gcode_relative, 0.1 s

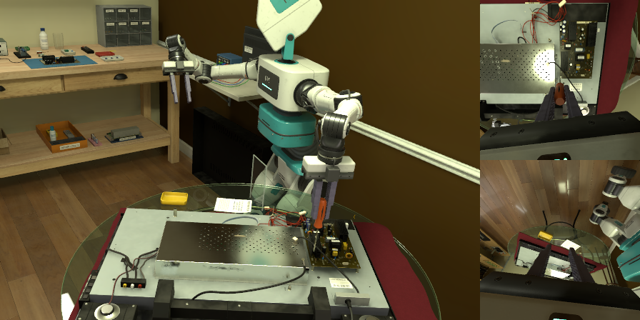R 480 -112 315, 0 57 -82, -100 -1 0, 46. L 308 764 254, 1 0 -100, -98 21 -1, 23. Base. Camera 923 1664 888, -34 -84 -42, -94 35 6

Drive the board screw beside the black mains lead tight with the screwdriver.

T1 G91 G1 X0.1 Y7.5 Z3.0
T2 G91 G1 X14.2 Y-12.9 Z9.2 A-1.0 B-1.3 C1.3 S0.3
